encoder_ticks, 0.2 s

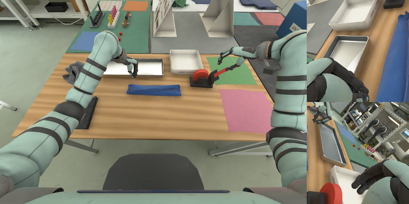R joints 34 41 14 100 107 -107 6, 528 -311 1001, 17 20 -96, 67 69 26, 30, tips 12 18 104, 18 61 105, 3 61 106. L joints 54 21 -17 84 86 -117 43, 554 101 908, -30 -1 -96, -79 57 24, 0, tips 13 -35 104, 17 -43 105, 4 -41 105. Torso joints 239. Base. Head 0 52. Camera 135 -1 1348, 51 0 -86, 0 -100 0
2432,2519,2213,3190,3265,834,2118,30,12,18,104,18,61,105,3,61,106,2658,2287,1858,2999,3023,712,2541,0,13,-35,104,17,-43,105,4,-41,105,239,0,0,2048,2048,2635

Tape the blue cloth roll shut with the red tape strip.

2438,2524,2249,3117,3351,806,2011,30,13,18,104,18,61,105,3,61,105,2666,2280,1861,2980,3046,715,2491,0,12,-37,103,18,-41,104,4,-40,105,239,0,0,2048,2048,2634
